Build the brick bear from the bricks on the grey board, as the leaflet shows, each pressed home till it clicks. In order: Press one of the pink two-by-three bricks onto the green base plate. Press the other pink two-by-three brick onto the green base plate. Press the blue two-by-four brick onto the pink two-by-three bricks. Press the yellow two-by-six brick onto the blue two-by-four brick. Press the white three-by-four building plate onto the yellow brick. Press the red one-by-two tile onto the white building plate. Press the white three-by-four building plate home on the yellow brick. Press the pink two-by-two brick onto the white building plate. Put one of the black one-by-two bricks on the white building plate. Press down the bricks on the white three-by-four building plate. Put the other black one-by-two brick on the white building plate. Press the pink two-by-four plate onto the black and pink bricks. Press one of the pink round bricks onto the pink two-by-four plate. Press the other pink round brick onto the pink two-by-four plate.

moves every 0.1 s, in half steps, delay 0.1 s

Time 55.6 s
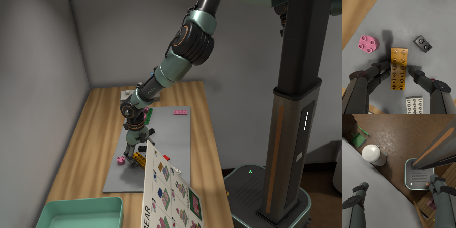C533 R633661606527594479431503428126t500425646i512574647m488574647e672588564 L455704486500600501580500560035t500527645i512475647m488474647e507587471

Lt500495500i500505500m500506500
Lt500499500i500505500
Lt500496499i500503499m500504499
Lt500486495i500510496m500511496
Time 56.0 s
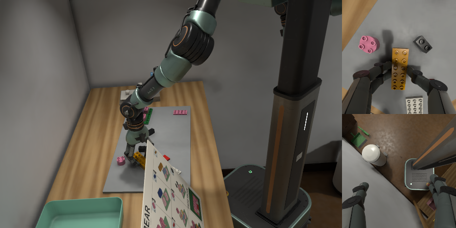C533 R633661606527594479431503428126t500425646i512574647m488574647e672588564 L454704486500600501580500561029t500524646i512479647m488478647e507587471

Lt500476490i500517493m500517493
L501490502t500473488i500519493m500520492
L501478502t500473488i500519493
L500462508498502500500
